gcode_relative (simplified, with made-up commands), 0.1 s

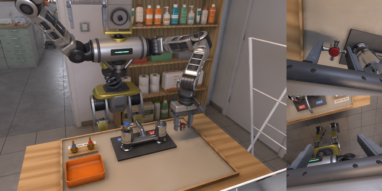R 292 -178 1328, 0 0 -100, 0 -100 0, 110. L 510 161 923, 0 0 -100, -2 -100 0, 55. Base. Camera 1138 -274 1437, -84 33 -44, 35 94 2

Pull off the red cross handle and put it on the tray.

T2 G91 G1 X1.4 Y7.1 Z-16.5 A0.0 B0.0 C0.0 S45.1
